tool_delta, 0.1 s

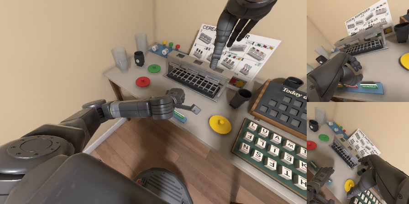R 163 162 289, 0 100 0, 43 0 90, 96, tips 15 -12 123, 21 106 124, 4 106 125, -13 107 122, -28 104 102. L 117 452 339, 29 94 18, -28 27 -92, 14, tips 15 -33 124, 24 -62 125, 6 -62 125, -10 -40 66, -21 -39 59. Base. Head 26 48. Camera 545, -3 79 61, 100 4 0

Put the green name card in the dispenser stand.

R500500500 L500512509495495517501t500501500i500500500m500499500r500500500l500500500 B500500500
